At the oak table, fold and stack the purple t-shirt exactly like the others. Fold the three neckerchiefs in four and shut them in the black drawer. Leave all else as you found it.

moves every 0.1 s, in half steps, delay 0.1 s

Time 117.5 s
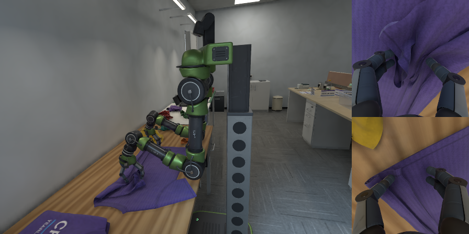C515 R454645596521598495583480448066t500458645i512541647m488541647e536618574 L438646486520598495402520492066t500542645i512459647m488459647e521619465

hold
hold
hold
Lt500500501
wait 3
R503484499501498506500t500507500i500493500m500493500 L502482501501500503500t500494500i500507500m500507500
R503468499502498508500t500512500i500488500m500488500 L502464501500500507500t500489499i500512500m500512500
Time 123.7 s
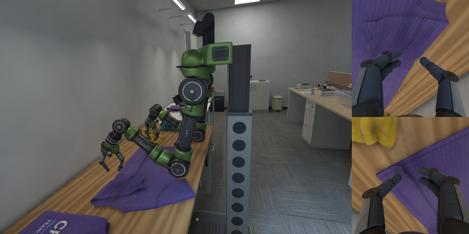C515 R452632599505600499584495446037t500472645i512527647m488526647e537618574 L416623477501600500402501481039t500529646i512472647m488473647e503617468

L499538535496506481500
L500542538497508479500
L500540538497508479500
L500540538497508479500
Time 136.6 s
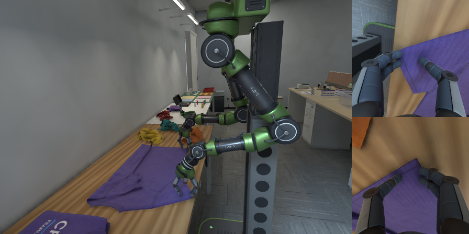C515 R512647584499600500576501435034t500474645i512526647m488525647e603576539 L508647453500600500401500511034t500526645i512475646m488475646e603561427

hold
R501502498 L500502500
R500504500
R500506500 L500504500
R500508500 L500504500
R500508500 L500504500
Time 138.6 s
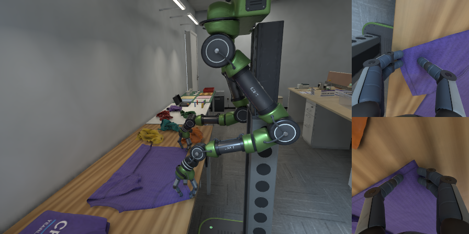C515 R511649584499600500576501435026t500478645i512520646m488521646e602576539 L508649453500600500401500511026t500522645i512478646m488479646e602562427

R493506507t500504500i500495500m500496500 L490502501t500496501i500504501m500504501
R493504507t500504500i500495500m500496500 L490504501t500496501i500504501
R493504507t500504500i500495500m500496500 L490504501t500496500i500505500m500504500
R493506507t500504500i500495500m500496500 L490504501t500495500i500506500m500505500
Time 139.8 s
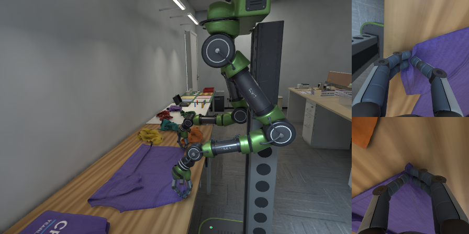C515 R508649586499600500576501435000t500491646i512507648m488510647e599578540 L504649454500600500401500511000t500508646i512493647m488490647e599564429

Ri500499499m500494500 L500506500i500507499m500506500
R499506502t500500499m500493499 Li500502499m500506500
Rt500507497i500493497m500495497 Lm500507499
Rt500515492i500486494m500489494 Lt500494498i500506498m500504498
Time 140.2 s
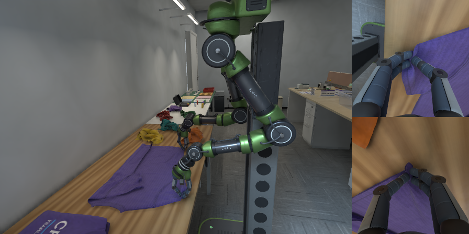C515 R509649586499600500576501435000t500490646i512507647m488507647e599578540 L504649454500600500401500511000t500510646i512494648m488494647e600564429

Rt500523488i500480491m500484491 Lt500486493i500513494m500510494
Rt500524487i500480490m500482491 Lt500478488i500519490m500516491
Lt500476486i500520489m500518490
Lt500477487
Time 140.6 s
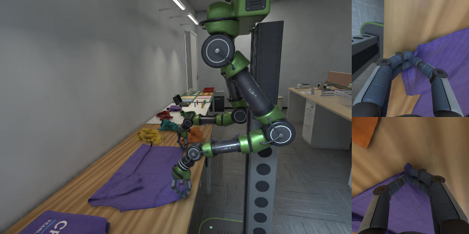C515 R508649587499600501576501435000t500492645i512506647m488507646e599578540 L504649454500600500401500511000t500508645i512496647m488495646e599564430

hold
Lm500517491
R498500499499500497500 L497494501501498498500
R496492500499498494500 L489474503499496497500
R492484502497498493500 L480454506500496496500
R489478503499498494500 L471442508498496496500
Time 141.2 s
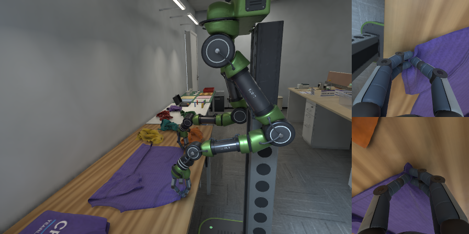C515 R508648586502600500576499435000t500492645i512506647m488506646e598578540 L502646454501600500400501509000t500508645i512496647m488495646e599565430

R488476504499498494500 L469440509499496494500
R486476503 L463440510
R483476504499498494500 L458442511500496496500
R483478504 L452444513498496496500
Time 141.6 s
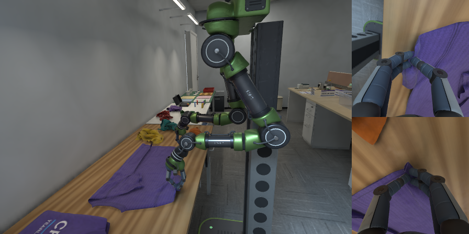C515 R506644587504600499577496436000t500492645i512506647m488506646e595579542 L496635456503600500400503507000t500508645i512496647m488495646e594568431

R481478504499498494500 L447448514498496496500
R478480505 L444450515498498496500
R476480504499498494500 L440454517500498496500
R476482504499498494500 L436456516500496496500
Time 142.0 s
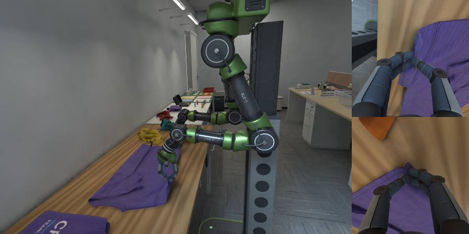C515 R502640588507600499577494437000t500492645i512506647m488506646e591580544 L487627458506600499400506505000t500508645i512496647m488495646e584574433

R475484506499498494500 L433460517498496496500
R475486506 L430466518498496496500
R475488506498498496500 L429470519
R474488505498498496500 L426474520499498497500
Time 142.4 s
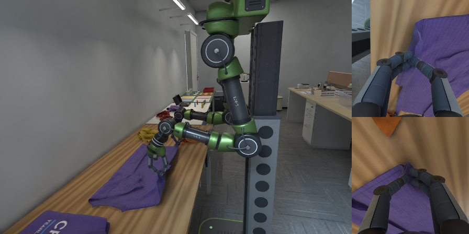C515 R498638589510599498578491438000t500492645i512506647m488506646e586581546 L475621461508600498400508503000t500508645i512496647m488495646e570579438

R472490506499498494500 L425478519499496497500
R472492506499500494500 L424484521499496497500
R472494506499500494500 L424490521499496497500
R474496505498498496500 L424494521498496496500
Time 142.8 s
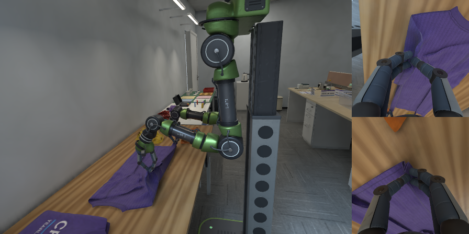C515 R493636590513599497578488438000t500492645i512506647m488506646e579582549 L462618465510599498401510501000t500508645i512496647m488495646e554582442

R474500505498498496500 L424500521
R474500505499498497500 L425504519499498497500
R474502505500498496500 L425510519499498497500
R474504505500498496500 L427514518499496497500
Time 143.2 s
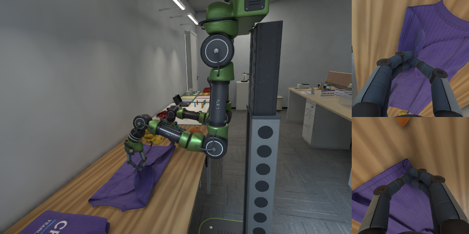C515 R488637591516599496578485439000t500493645i512506647m488505646e574582551 L449619468513599497401513499000t500508645i512496647m488495646e540582447

R475508506499498494500 L429520519499496497500
R475510506 L432524519499496497500
R478510505498498496500 L435530518
R476512504498498496500 L437534515499498497500
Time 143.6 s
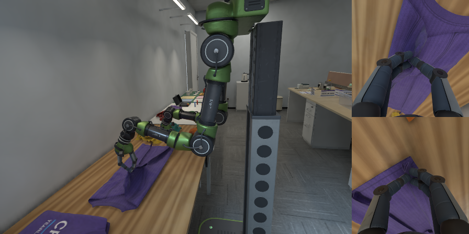C515 R483638592519598496578483440000t500493645i512506647m488505646e568582553 L436623472515599497401515497000t500508645i512496647m488495646e527580450

R479514503 L441538515499496497500
R481516504499500494500 L445540513498496496500
R483516504 L449544513
R483518504499498494500 L453548511498498499500
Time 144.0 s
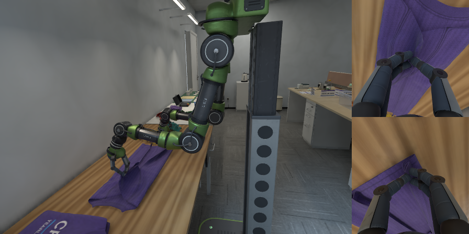C515 R480641592522598495578480441000t500493645i512506647m488505646e563582555 L426630474518598496402517495000t500508645i512496647m488495646e517577453

R487520502 L460550511498496499500
R487520502498498496500 L464552508499496497500
R490520501498498496500 L469554509499496497500
R490522501 L472556506499496497500
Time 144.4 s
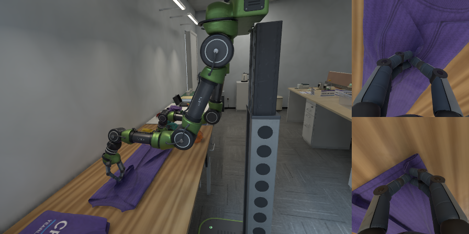C515 R477645593524597494578477442000t500493645i512506647m488505646e559581557 L420639476520598496402519493000t500508645i512496647m488495646e509574456

R494518501499498497500 L481546504
R497510501 L492528502
hold
hold
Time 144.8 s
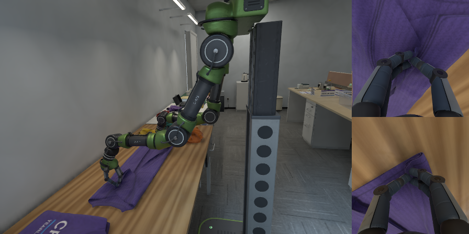C515 R476647593526596494578476443000t500493645i512506647m488505646e557581557 L417645477520598496402520492000t500508645i512496647m488495646e505572457

hold
hold
hold
R509488496501502503500 L514472497499502502500
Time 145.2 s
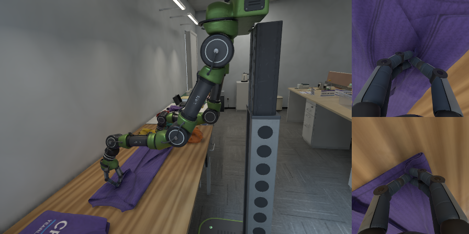C515 R476647593525597494578476443000t500493645i512506647m488505646e557581557 L417645477520598496402520492000t500508645i512496647m488495646e505572457

R519476496501502506500 L529446492500502504500
R526466493503504507500 L542424489500504504500
R529464492504504509500 L550420488501504506500
R529470492 L553428486
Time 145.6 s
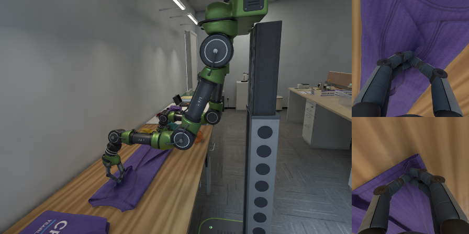C515 R480643592522597495578479441000t500493645i512506647m488505646e563582555 L423635475517598495402517494000t500508645i512496647m488495646e513576454

R526478493501502506500 L558442487501504503500
R525484494501500503500 L561452486501504503500
R525486494501500503500 L562454484501504503500
R528484494501500503500 L564454484502504504500
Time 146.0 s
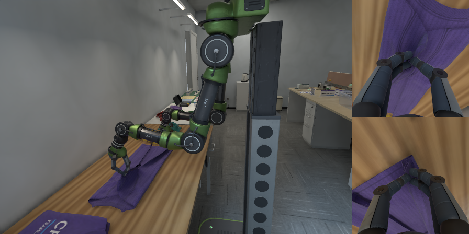C515 R484639591519598495578482440000t500493645i512506647m488505646e568582553 L432626473515599496401515496000t500508645i512496647m488495646e524579451

R526486493501500503500 L559458485
R515494495 L531484491
R500502500500500500500 L497512501499498497500
R491510504499500497500 L472536506
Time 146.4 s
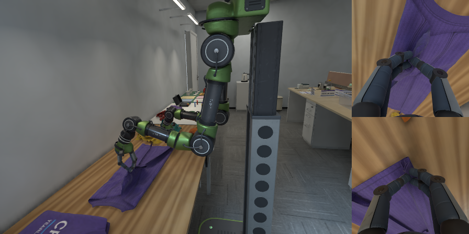C515 R487638590518598496578483440000t500493645i512506647m488505646e571582552 L439622471514599496401514497000t500508645i512496647m488495646e529581450

R486514503 L461544509498496496500
R486514503500500496500 L463546510498496496500
R489512503500500496500 L464544508498496496500
R492514502498500496500 L472544506
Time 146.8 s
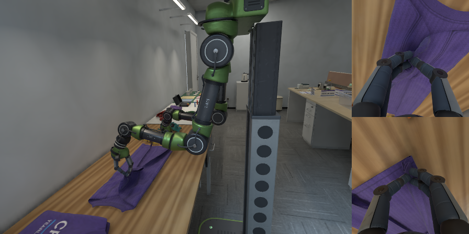C515 R484641591520598495578481440000t500493645i512506647m488505646e568582553 L432630473517598495402516495000t500508645i512496647m488495646e523579452

R493518503498498496500 L476546504499498497500
R492520502498498496500 L478548505499498497500
R492520502499498494500 L481550504499498497500
R492520502499498494500 L481548504499498497500
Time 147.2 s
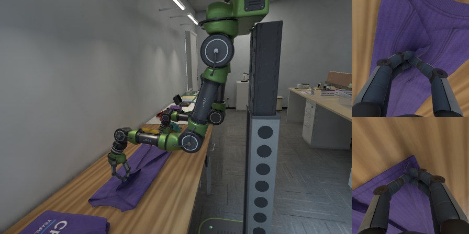C515 R483644591523597494578478441000t500493645i512506647m488505646e565582555 L428638474519598495402519493000t500508645i512496647m488495646e517578453

R492518502499498494500 L483546504499498497500
L487532502
R500506500 L494516501
hold
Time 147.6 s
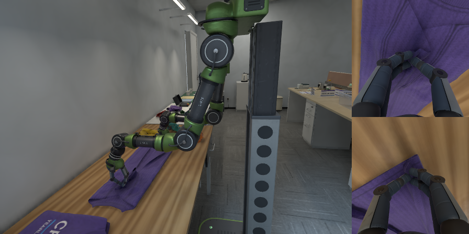C515 R481646592526596494578475442000t500493645i512506647m488505646e562582556 L425645475521598495402520493000t500508645i512496647m488495646e513576454

hold
hold
hold
hold
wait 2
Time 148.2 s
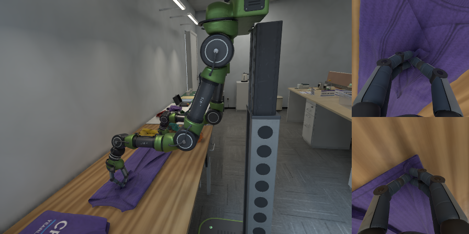C515 R481646592526596494578476442000t500493645i512506647m488505646e562582556 L425645475520598495402520493000t500508645i512496647m488495646e513576454

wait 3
R501498498t500520489i500482491m500486493 L500496500t500480489i500517491m500515492
R500496500501500503500t500508495i500495496m500497497 L500496500501498503500t500492495i500504496m500504497
R498494499501500506500t500489499i500512499m500513500 L498494499t500510500i500486500m500487500
R500494500t500480501i500518500m500519501 L500494500t500519501i500483500m500481501
R500494500501500506500t500478502i500522501m500522502 L500492500501500503500t500522502i500477501m500478501
R500494500t500488501i500513501m500513501 L500494500501500503500t500513501i500486501m500487501
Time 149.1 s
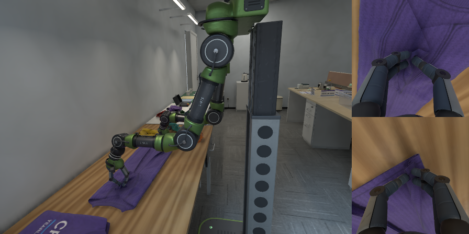C515 R481646592523597494578478442021t500479645i512518646m488518646e563582555 L425644475519598495402519492020t500520645i512484646m488482646e514576454

R500494500501500506500t500496500m500505500 L500494500501500503500t500504500i500493500m500495500
R497494501501500506500i500501500 L497494501501500503500
R486494503502500508500 L485494502501500506500
R472494506502500508500 L471494505502500508500
